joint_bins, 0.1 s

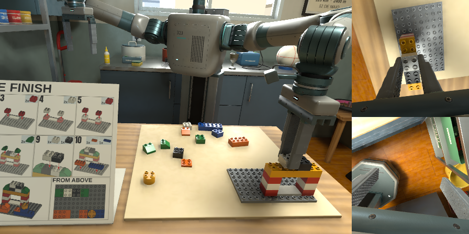R joints 126 63 -106 117 -68 97 -127, 484 -359 271, 0 0 -100, 0 -100 0, 128. L joints 107 54 -115 74 -78 82 -43, 674 499 115, 0 0 -100, -87 -49 0, 31. Torso joints 634. Base. Camera 1198 438 399, -83 -39 -39, -44 90 5

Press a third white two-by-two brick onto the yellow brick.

128 128 128 128 128 128 128 255 128 128 128 128 128 128 128 36 128 128 128 128
